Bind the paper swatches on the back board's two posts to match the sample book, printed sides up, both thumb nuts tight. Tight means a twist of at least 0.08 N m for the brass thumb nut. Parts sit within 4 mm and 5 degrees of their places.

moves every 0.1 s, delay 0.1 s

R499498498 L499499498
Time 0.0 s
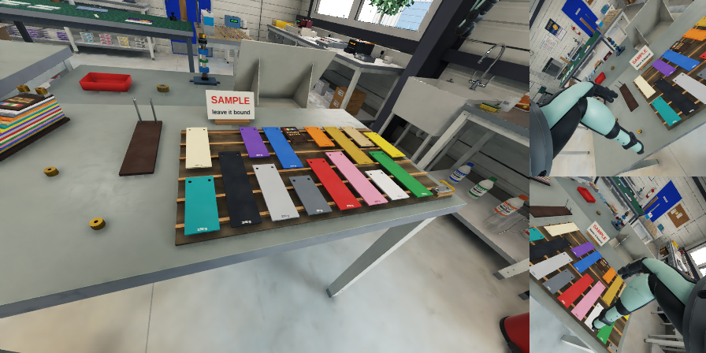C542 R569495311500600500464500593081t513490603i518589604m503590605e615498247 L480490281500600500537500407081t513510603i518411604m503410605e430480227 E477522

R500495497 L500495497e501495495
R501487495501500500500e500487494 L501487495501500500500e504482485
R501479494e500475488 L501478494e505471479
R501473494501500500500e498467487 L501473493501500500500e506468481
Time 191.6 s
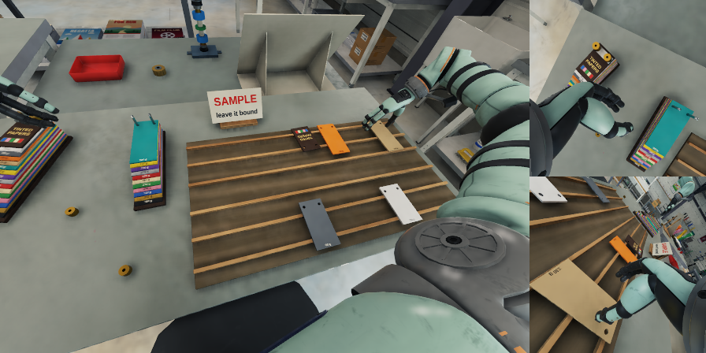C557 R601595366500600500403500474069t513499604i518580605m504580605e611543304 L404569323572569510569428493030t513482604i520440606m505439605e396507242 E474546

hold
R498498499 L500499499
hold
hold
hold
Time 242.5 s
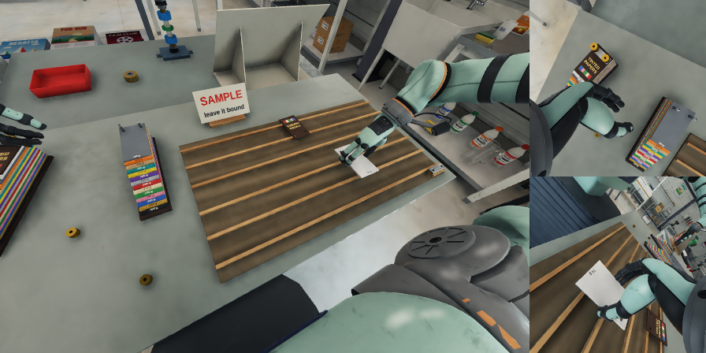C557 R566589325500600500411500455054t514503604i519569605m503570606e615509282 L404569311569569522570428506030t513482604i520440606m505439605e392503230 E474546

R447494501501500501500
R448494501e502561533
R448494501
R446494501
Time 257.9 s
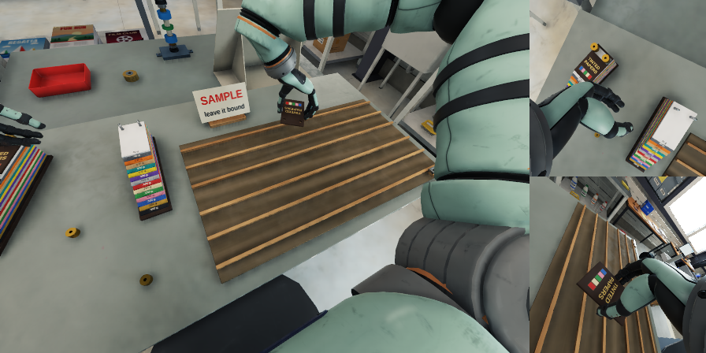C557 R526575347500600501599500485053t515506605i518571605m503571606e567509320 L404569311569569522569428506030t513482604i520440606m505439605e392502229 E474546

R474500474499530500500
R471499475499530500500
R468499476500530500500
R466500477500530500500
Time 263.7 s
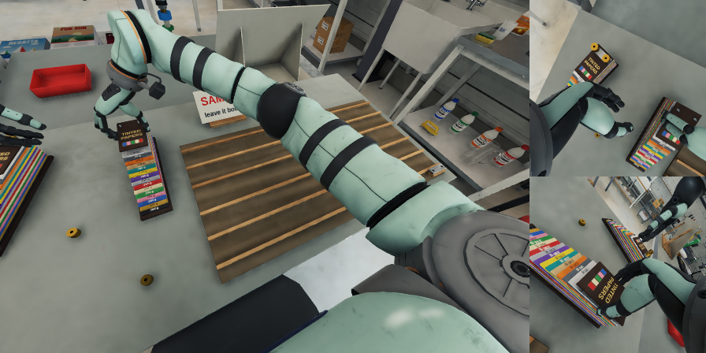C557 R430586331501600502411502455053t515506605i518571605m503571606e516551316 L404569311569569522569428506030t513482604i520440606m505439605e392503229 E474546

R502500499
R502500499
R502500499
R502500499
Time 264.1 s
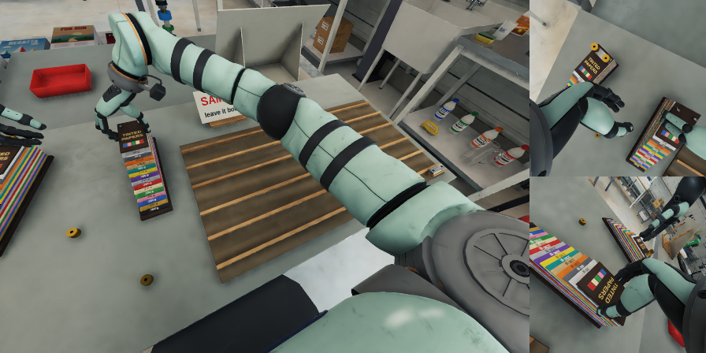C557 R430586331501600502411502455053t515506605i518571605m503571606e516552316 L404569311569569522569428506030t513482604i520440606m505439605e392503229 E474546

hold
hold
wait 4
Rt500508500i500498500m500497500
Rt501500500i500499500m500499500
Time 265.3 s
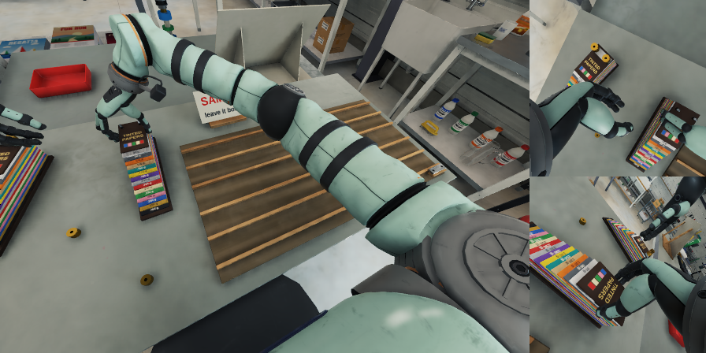C557 R430586331501600502411502455058t515503605i518573605m503573606e516552316 L404569311569569522569428506030t513482604i520440606m505439605e392503229 E474546

Rt499494500i500508500m500508500
Rt498495500
Rt498498499i500504500m500504499
hold
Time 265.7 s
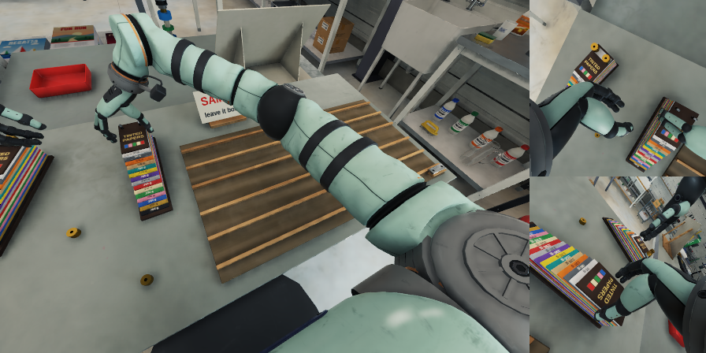C557 R430586331501600502411502455070t514498605i518580605m503580606e516552316 L404569311569569522569428506030t513482604i520440606m505439605e392503229 E474546

hold
hold
Rt500499500
hold
R502495499
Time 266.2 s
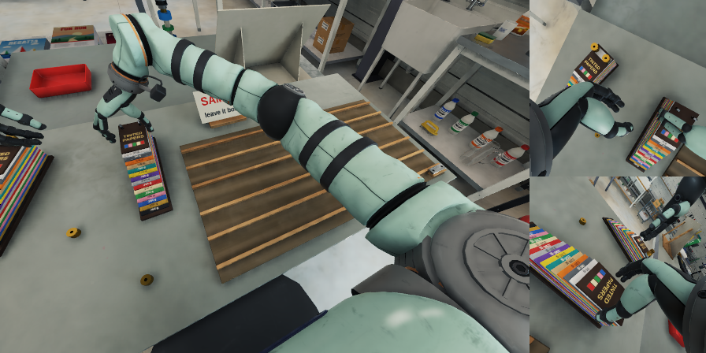C557 R430586331501600502411502455070t513498604i518581605m503580605e516552316 L404569311569569522569428506030t513482604i520440606m505439605e392503229 E474546

R502488499
R508483502
R519482507
R530485511
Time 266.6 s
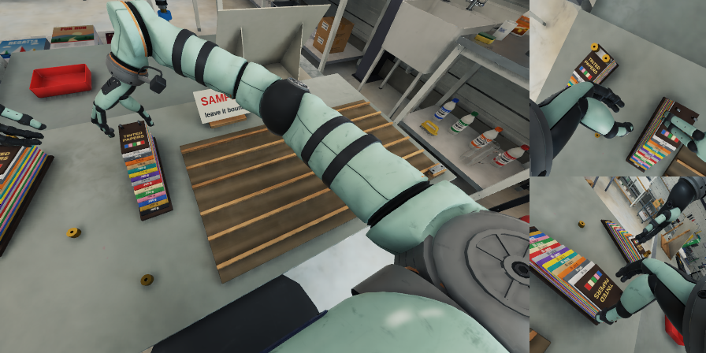C557 R434581333501600502411502455070t513498604i518581605m503580605e520549318 L404569311569569522569428506030t513482604i520440606m505439605e392503229 E474546

R538489516
R543491519
R544491520e532503511
R544491519
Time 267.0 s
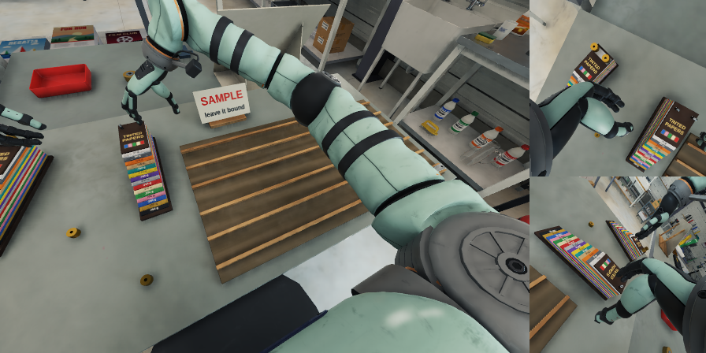C557 R448577340501600502411502455070t513498604i518581605m503580605e531549323 L404569311569569522569428506030t513482604i520440606m505439605e392503229 E474546

R544491519
R543491519
R540492517
R533494514
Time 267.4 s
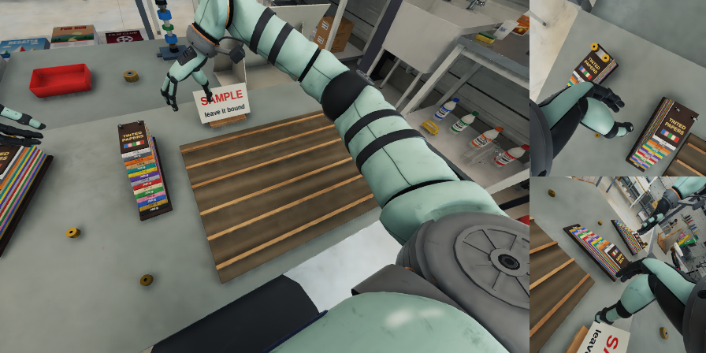C557 R469573350501600502411502455070t513498604i518581605m503580605e549549327 L404569311569569522569428506030t513482604i520440606m505439605e392502229 E474546

R523495510
R513496505
hold
R501498499
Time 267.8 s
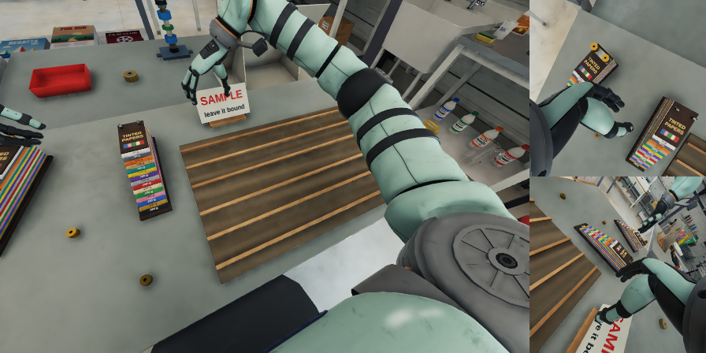C557 R475572353501600502411502455070t513498604i518581605m503580605e553548328 L404569311569569522569428506030t513482604i520440606m505439605e392502229 E474546

hold
hold
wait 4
B500500505
R500499499 B500498518
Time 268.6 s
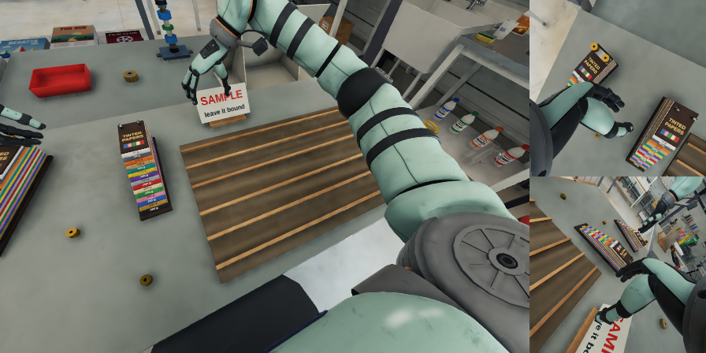C557 R475572353501600502411502455070t513498604i518581605m503580605e553548328 L404569311569569522569428506030t513482604i520440606m505439605e392502228 E474546

B500495536
B500493550
R501498498 B500492556
B500493554
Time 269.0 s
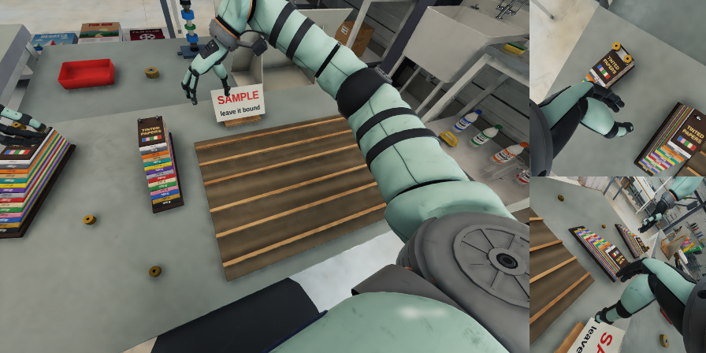C557 R475572353501600502411502455070t513498604i518581605m503580605e551548329 L404569311569569522569428506030t513482604i520440606m505439605e392502226 E474546

B500494545
B500496530
B500498513
hold
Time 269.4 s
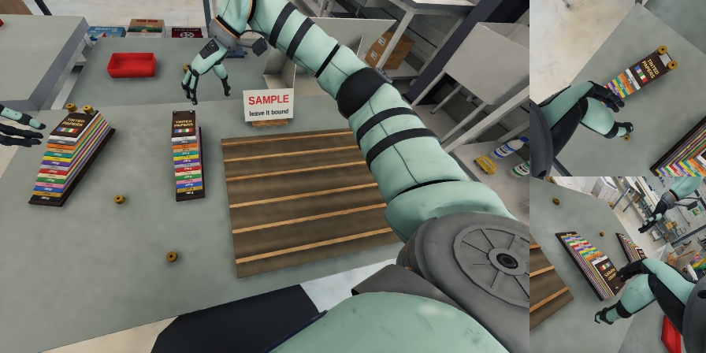C557 R475572353501600502411502455070t513498604i518581605m503580605e553548328 L404569311569569522569428506030t513482604i520440606m505439605e392502229 E474546

hold
hold
hold
R502499498 L501498499
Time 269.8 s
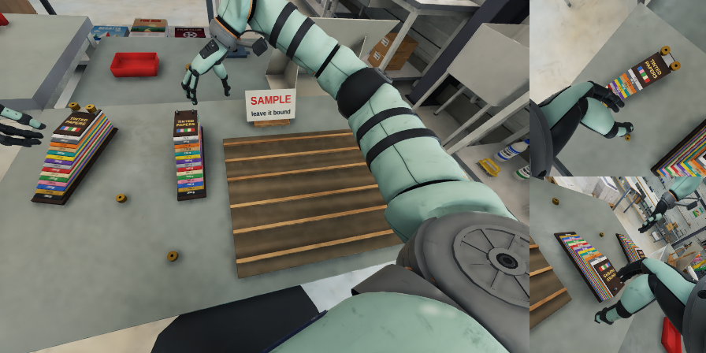C557 R475572353501600502411502455070t513498604i518581605m503580605e553548328 L404569311569569522569428506030t513482604i520440606m505439605e392502229 E474546

R509499496 L505498503500501500500
R518500494500501500500 L511499508500503500500
R531502490 L519499515500505500500
R542503487500502500500 L525498521500507500500
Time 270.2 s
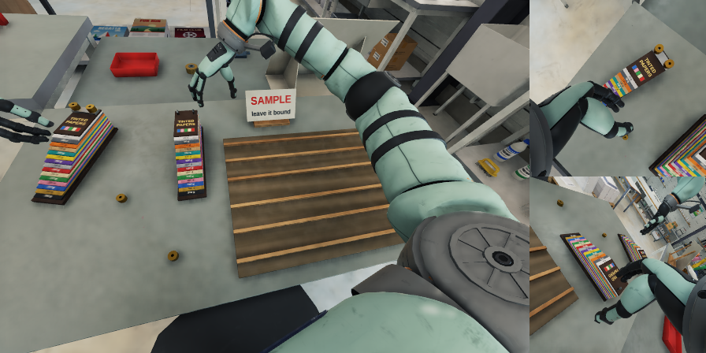C557 R481573351501600502410502456070t513498604i518581605m503580605e558549328 L407569314570569520569428503030t513482604i520440606m505439605e393503231 E474546

R549504485 L530498526501509500500
R551504483499502500500 L533498528501509500500
R551504483499502500500 L531498526501508500500
R552504483499502500500 L527499523501507500500
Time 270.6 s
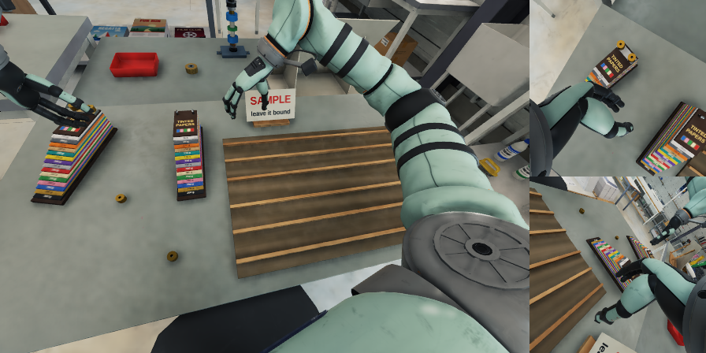C557 R502575345500600503409502459070t513498604i518581605m503580605e579552323 L420569326572569510569428494030t513482604i520440606m505439605e399505244 E474546

R552504483 L519499516501506500500
R551504483498502499500 L512498510501504500500
R551504483498502499500 L505498504
R551504483499502500500
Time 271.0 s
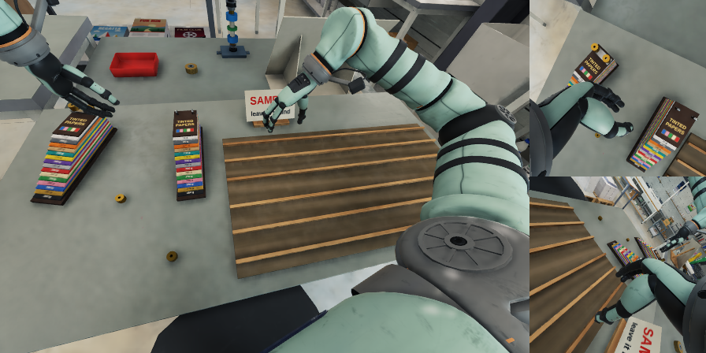C557 R527578337500600502408501462070t513498604i518581605m503580605e607548308 L428569333572569505569428488030t513482604i520440606m505439605e406508253 E474546

R548503483499502500500e536478462
R547503484499502499500e527464461 Le503500504
R539503487e517460467
R529501489e511483478
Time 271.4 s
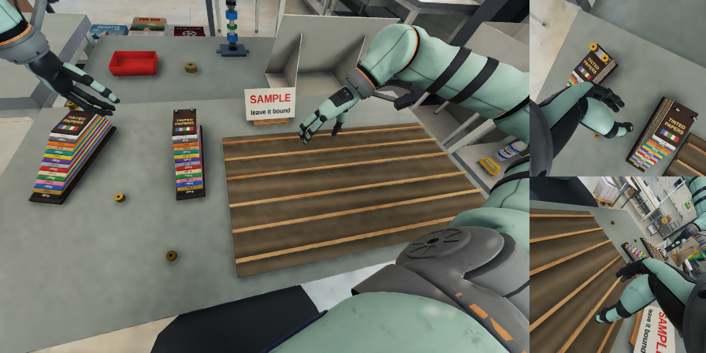C557 R545579332500600501407501465070t513498604i518581605m503580605e618537294 L428568333573569505569428488030t513482604i520440606m505439605e406508253 E474546

R524502489e513515484
R524501491500501500500e513524485
R530501490
R541502485500502499500
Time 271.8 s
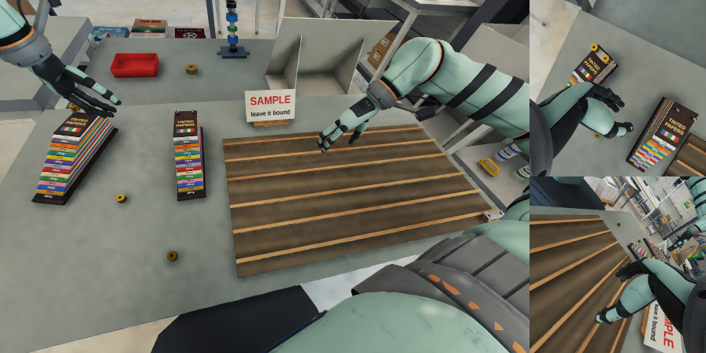C557 R558582328500600501406500465070t513498604i518581605m503580605e626543283 L427569333573569505569428488030t513482604i520440606m505439605e407508253 E474546

R549503482
R551503482499502499500
R551504483499502499500
R551504484499502499500
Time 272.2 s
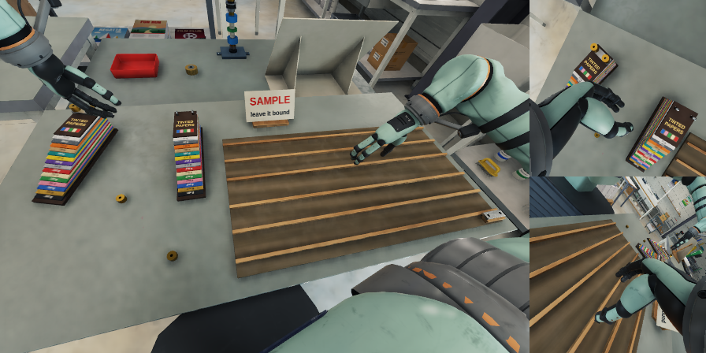C557 R578583322500600501405500468070t513498604i518581605m503580605e631551270 L427569333573569505569428488030t513482604i520440606m505439605e406508254 E474546

R551504484499502499500
R551504483499502499500
R550504482499502499500
R551504483500502499500e502495480
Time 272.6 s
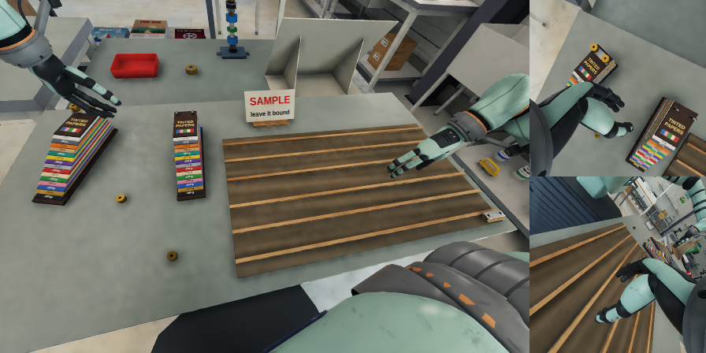C557 R600586315499600501404500472070t513498604i518581605m503580605e635551255 L427569333573569505569428488030t513482604i520440606m505439605e406508254 E474546

R551504483500502499500e501492482
R551504483499502499500e501486487
R551504483499502499500e500490490
R551504482500502499500e500491494
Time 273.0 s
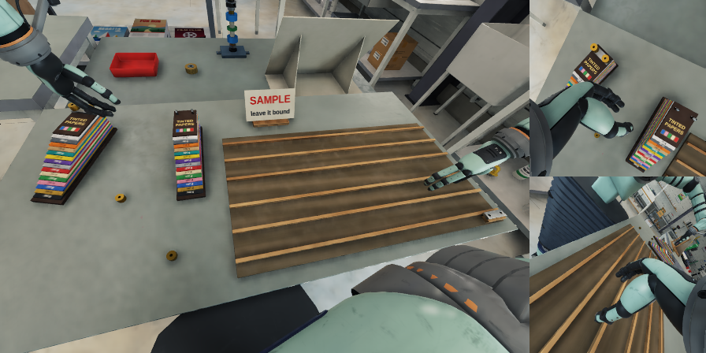C557 R626588307499600500403499475070t513498604i518581605m503580605e636546245 L427569333573569505569428488030t513482604i520440606m505439605e406507254 E474546

R551505483500502499500e500488500
R551505483499502499500e500490506
R549506483499502499500e500493512
R545508485500502499500
